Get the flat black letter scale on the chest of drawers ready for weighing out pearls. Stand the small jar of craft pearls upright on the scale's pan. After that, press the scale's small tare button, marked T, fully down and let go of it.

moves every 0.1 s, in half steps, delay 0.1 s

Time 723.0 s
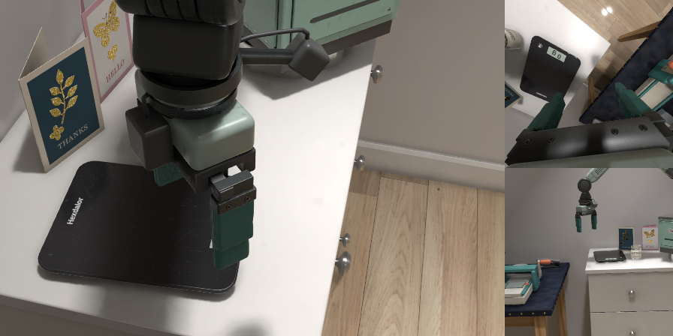C546 R491606339500600500552500415094e502499404

hold
R501502511
R500504527
R501506550
R503508575
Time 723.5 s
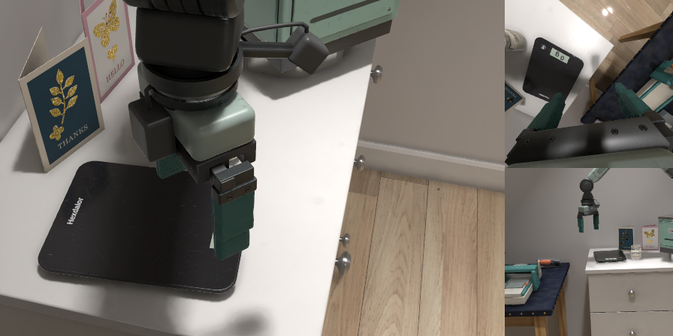C546 R491607343500600500552500415094e503497405

R505510593
R505512599
R504512600
R504512600
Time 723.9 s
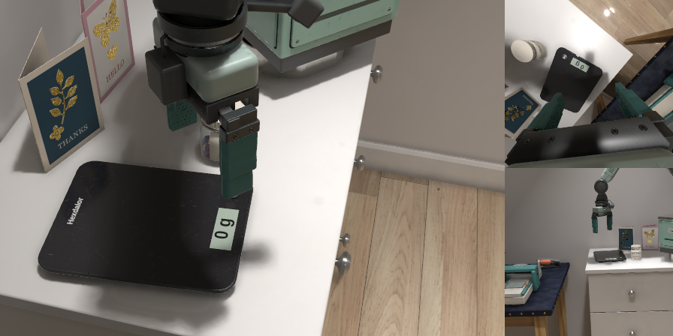C546 R492609363500600500552500415094e503489413

R504512598
R504514598
R504518598
R504524598
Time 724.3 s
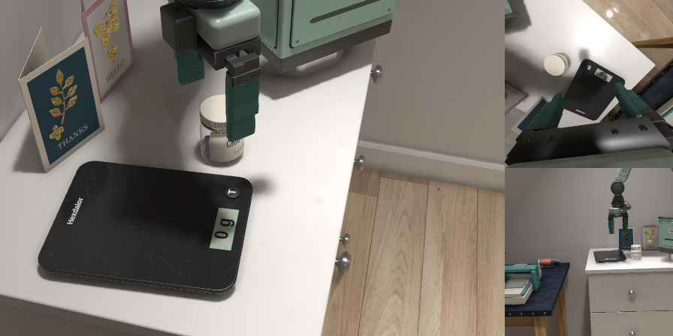C546 R493612384500600500552500415094e502482421

R503538586
R504552576
R503554554
R502546528
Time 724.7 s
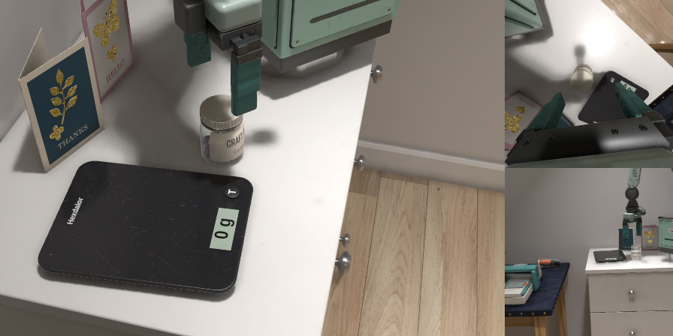C546 R493622403500600500552500415094e498484420

R501530511
R500514503
hold
hold
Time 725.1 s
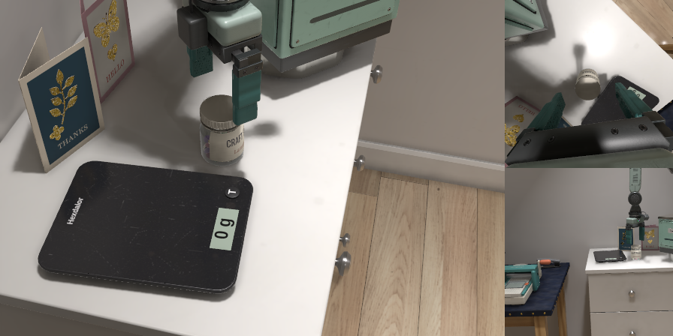C546 R494627404500600500552500415094e497487416

R500502500
R499518501
R499540501
R499564501
R499576501500500500460
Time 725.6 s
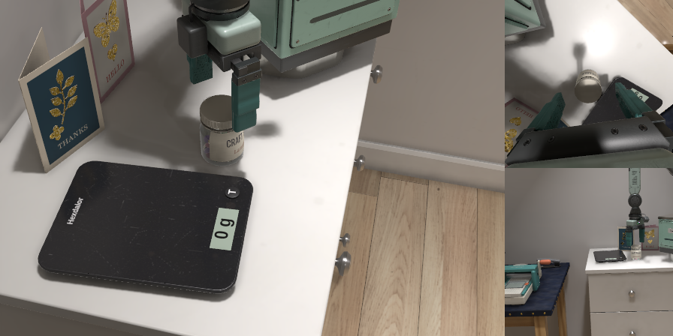C546 R493631405500600500552500415094e495491412

R500564500500500500460
R500540500500500500460
R500520500500500500465
hold
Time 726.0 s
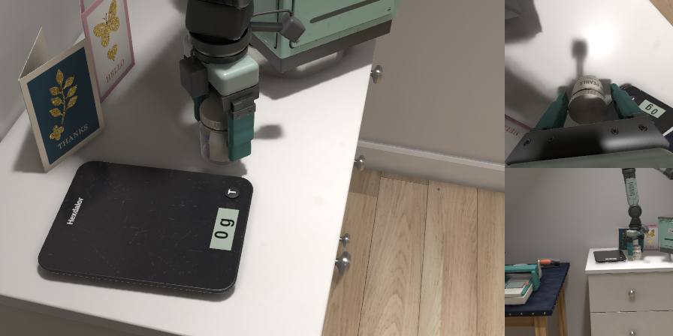C546 R493644405500600500552500415069e492504402

hold
R500482500
R500462497
R491444486500500500493
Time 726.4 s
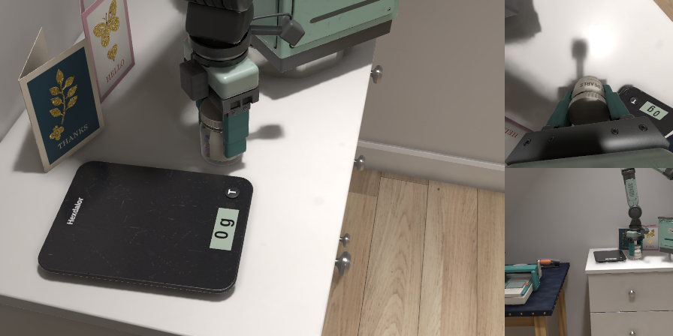C546 R493642405500600500552500415053e493500405

R477440471500500500504
R459458447
R445484429
R438498420
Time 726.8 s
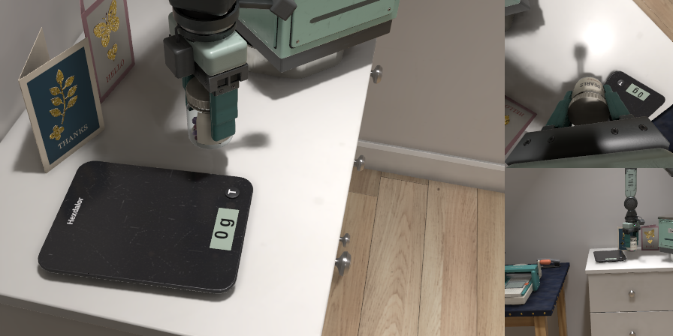C546 R487632396500600500552500415053e491494411

R436502416
R439506418
R444512425
R459522447
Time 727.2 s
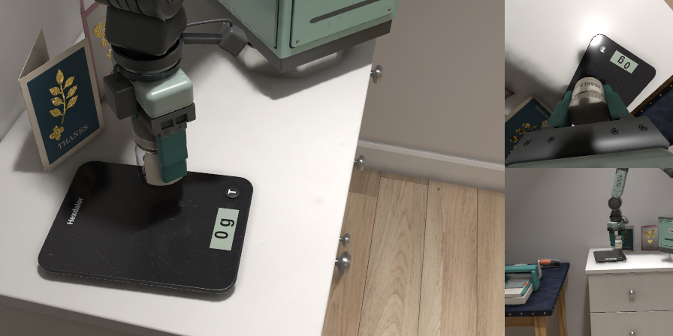C546 R475633381500600501552500415053e486498409

R476526470
R491518486
hold
hold
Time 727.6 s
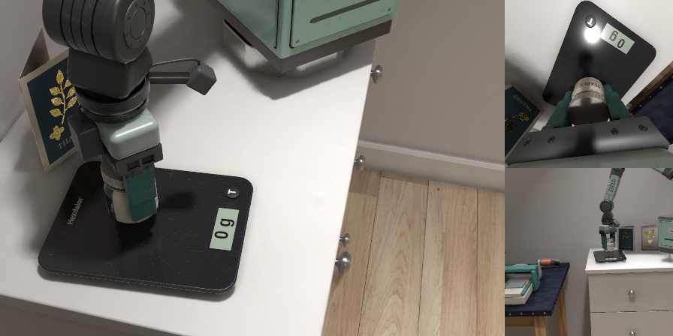C546 R469637373500600501552500415053e483505405

hold
R500508500
R500516500
R500516500
R500510500
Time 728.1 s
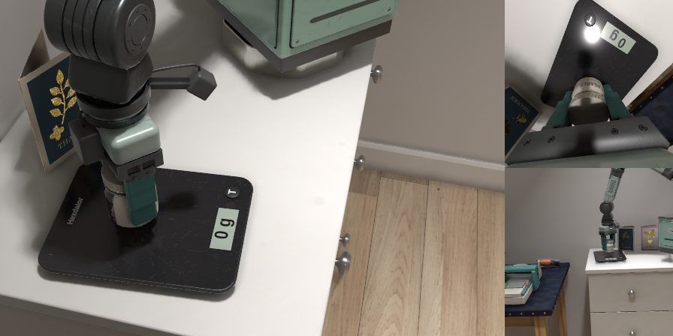C546 R469639373500600500552500415053e482506404

R500504500
hold
hold
R500502500500500500540
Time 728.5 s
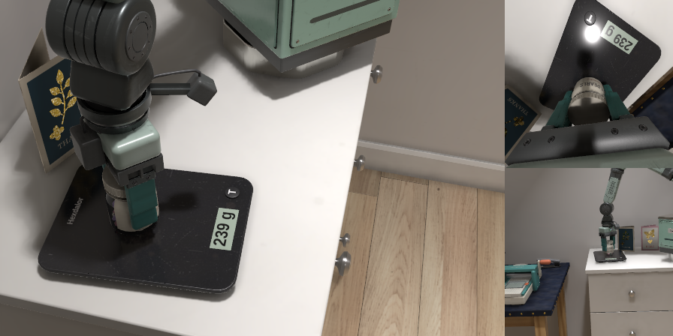C546 R469640373500600500552500415053e482507403

hold
hold
hold
hold
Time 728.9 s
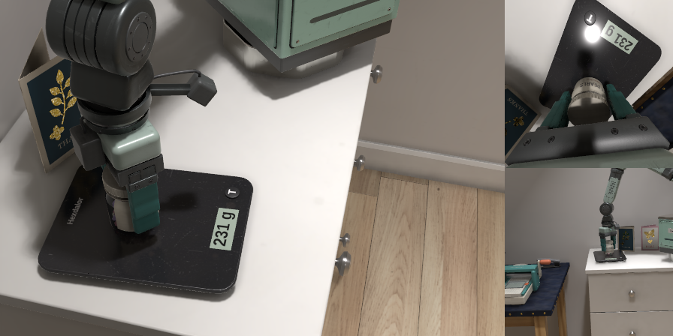C546 R469640373500600501552500415072e482507403

hold
hold
hold
hold
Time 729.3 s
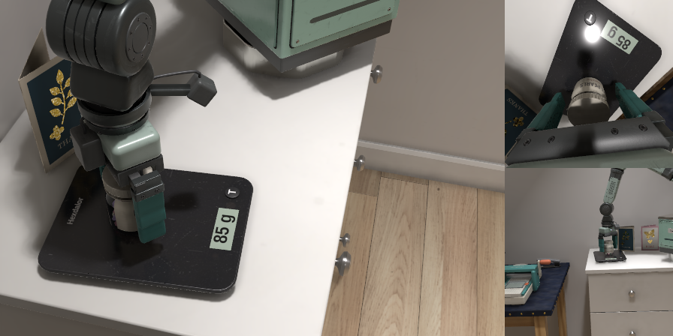C546 R469640373500600500552500415093e482507403

hold
R500484500
R501462501
R501436501
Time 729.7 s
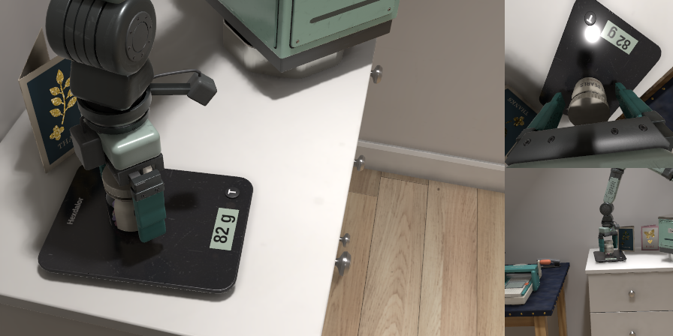C546 R469639373500600500552500415093e482506404

R509420502
R532424510
R558444520500500500460
R579470528500500500460
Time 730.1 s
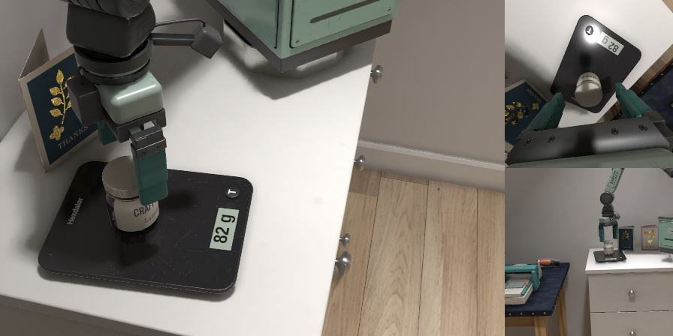C546 R472624374500600500552500415093e487495411

R587496532500500500460
R584524529500500500460
R576548526500500500460
R551570519501500499460
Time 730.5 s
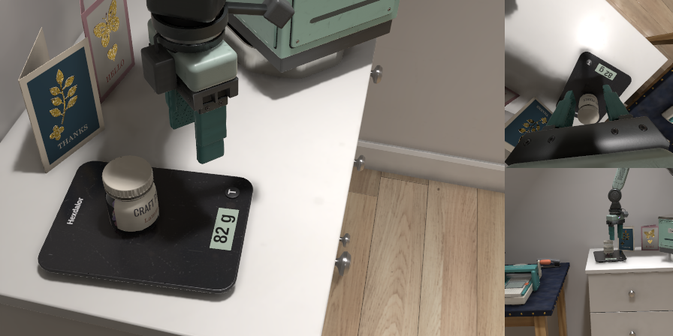C546 R490623380500600500552500415045e499490413

R526582510501500499469
R510570504
R504550501
R500524500
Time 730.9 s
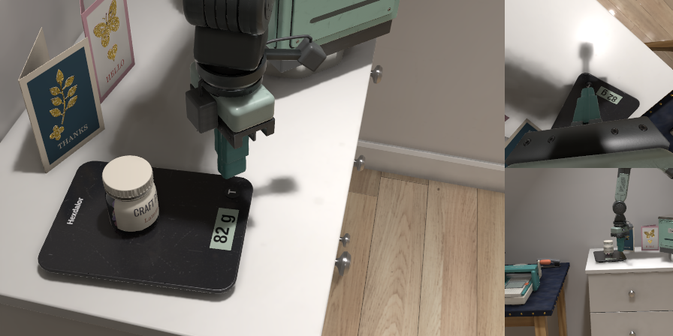C546 R497639383500600501552500415000e501502401

hold
hold
R500512500
R500522500
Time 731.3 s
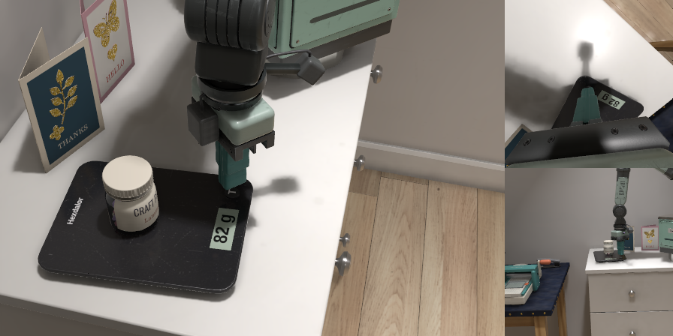C546 R497641383500600500552500415000e501503401

R500522500
R499516499
R500514500
R500510500
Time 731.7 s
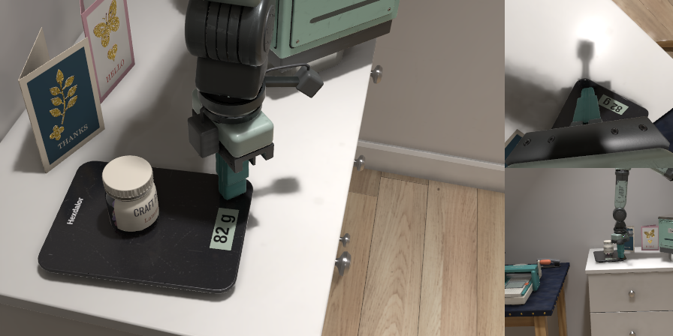C546 R497646382500600500552500415000e500507399

R500506500
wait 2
R500486500
R500464500500500500540
R500434500500500500540
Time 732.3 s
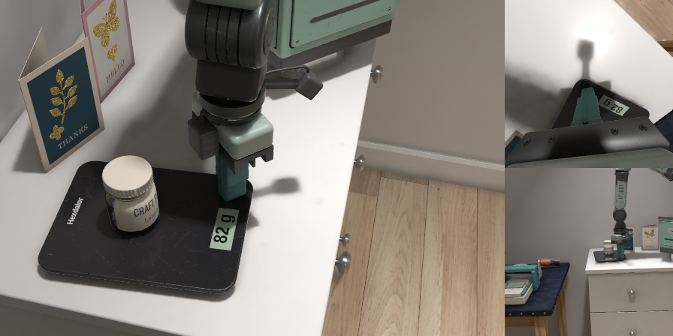C546 R497645382500600500552500415000e500506399

R500412500500500500540
R500400500500500500540
R500404500500500500540
R501424501500500500540e506448556
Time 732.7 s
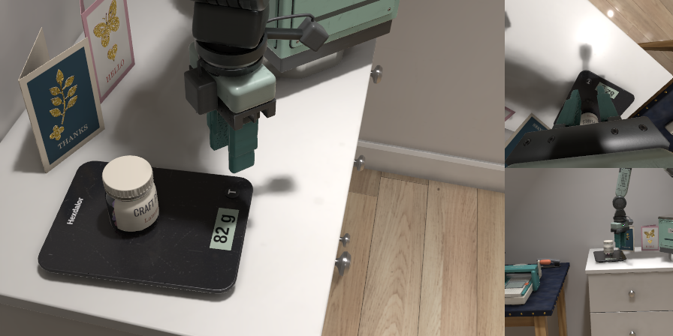C546 R497628382500600500552500415039e503492410

R500448500500500500540
R500474500
hold
hold
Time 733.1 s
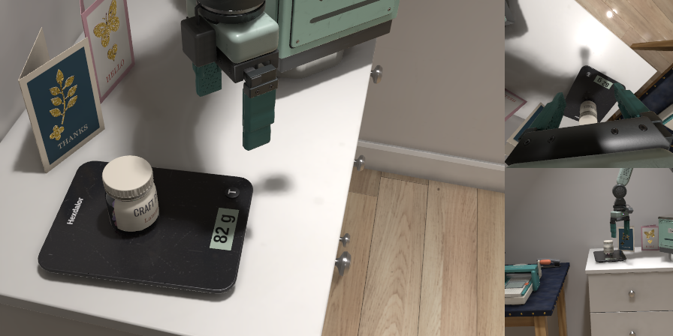C546 R497616383500600500552500415093e504484419

hold
R500514500500500500460
R500532500500500500460
R500556500500500500460
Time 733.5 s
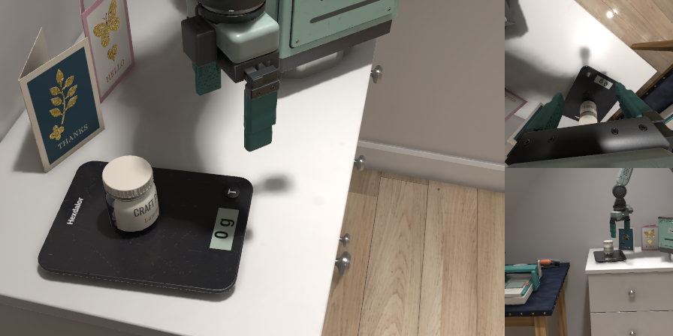C546 R497618383500600500552500415084e503486416

R500574500500500500460
R500582500500500500460
R500580500500500500460
R500564500500500500467
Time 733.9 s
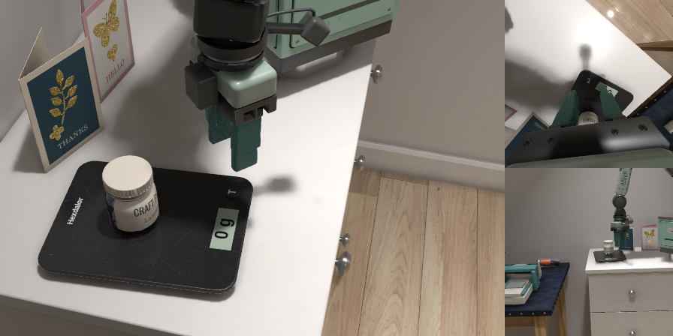C546 R497631383500600500552500415033e502495407

R500540500
R500520500
hold
hold
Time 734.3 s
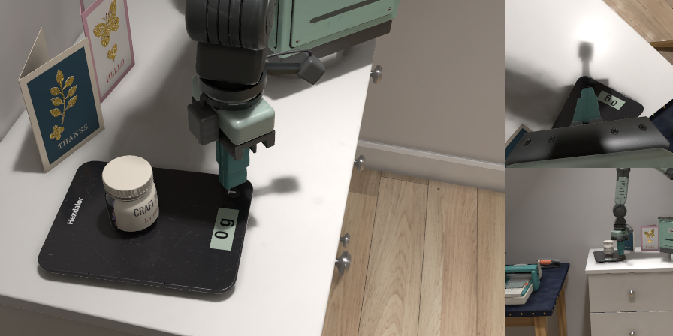C546 R497641383500600500552500415000e500503401

hold
R500512500
R500526500
R500526500
R499518499
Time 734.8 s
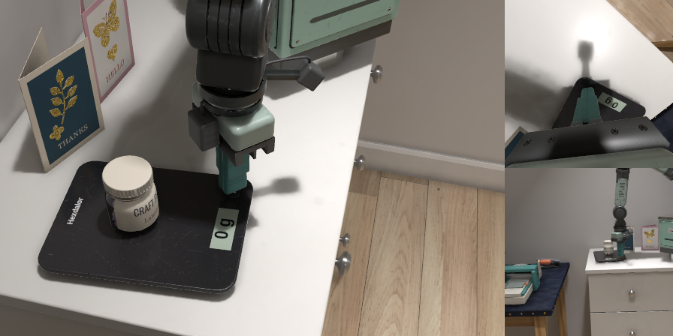C546 R497644383500600500552500415000e500505399

R500516500
R500512500
R500512500
hold
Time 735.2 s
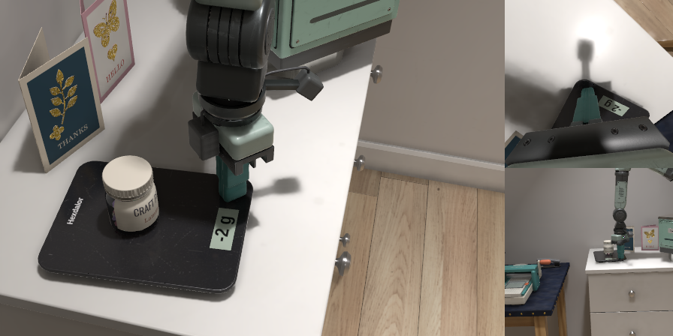C546 R497646382500600500552500415000e500508398

hold
R500494500
R500470500500500500540
R500436500500500500540
R500412500500500500540
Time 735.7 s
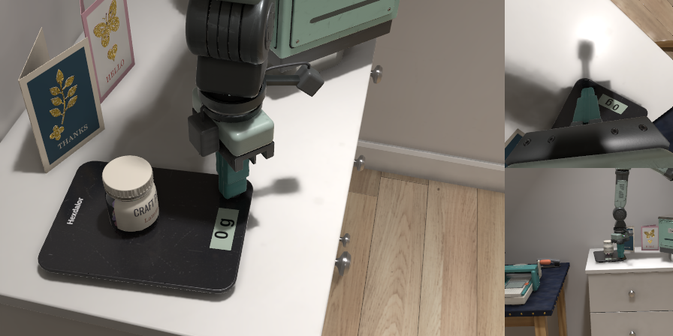C546 R497642383500600500552500415000e501501402

R500402500500500500540
R500402500500500500540
R501422501500500500540
R501448501500500500540
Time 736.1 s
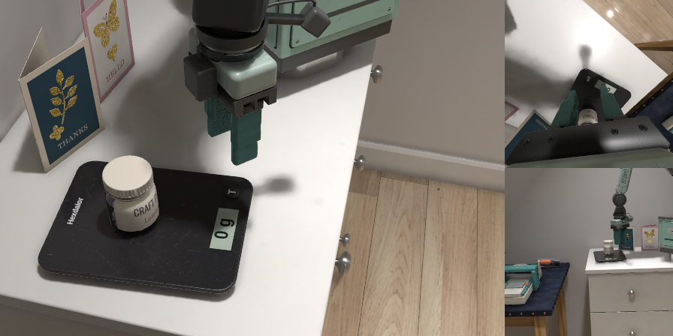C546 R497624382500600500552500415049e503489413

R500474500500500500530
R499492499
hold
R500500500
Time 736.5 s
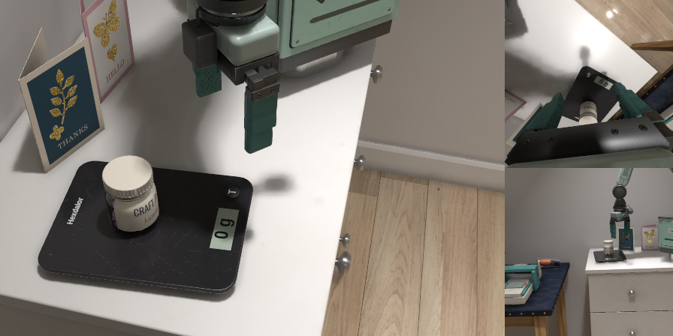C546 R497616383500600500552500415094e504484418

hold
hold
hold
hold
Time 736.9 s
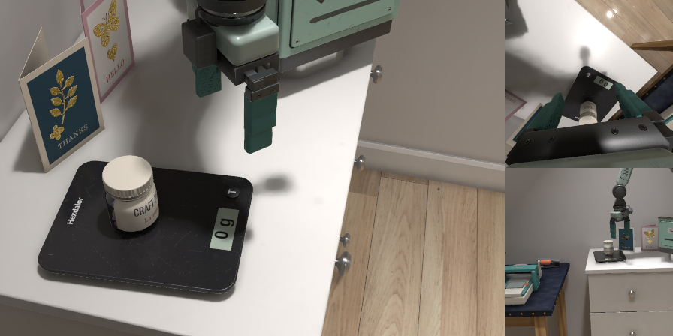C546 R497616383500600500552500415094e504484418

hold
hold
hold
hold
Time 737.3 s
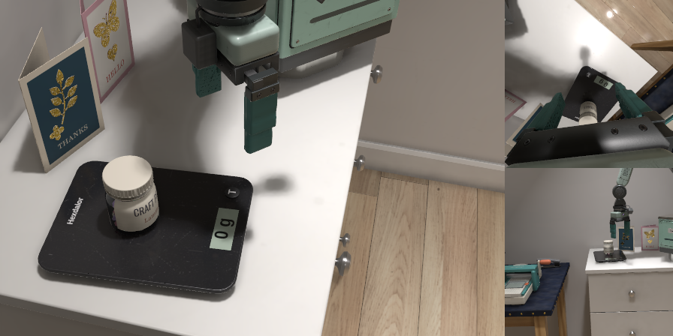C546 R497616383500600500552500415094e504484418

done
